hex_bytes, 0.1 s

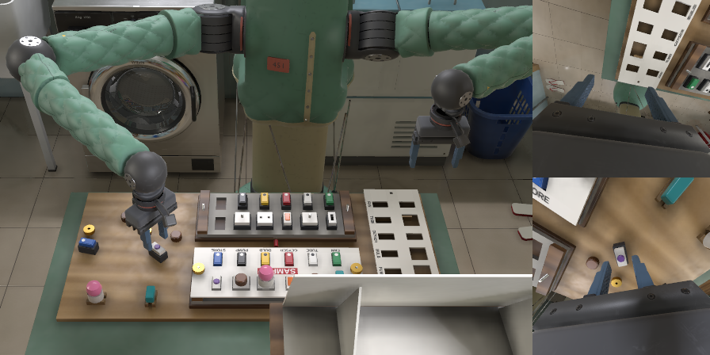R -235 1160 1032, 0 100 0, -65 0 -76, 38. L 413 1050 1187, 0 100 0, -100 0 -2, 90. Base. Camera 1232, 1 68 73, 100 -2 0

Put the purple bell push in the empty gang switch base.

80480285680080080FA828008008008008008002E9800800800
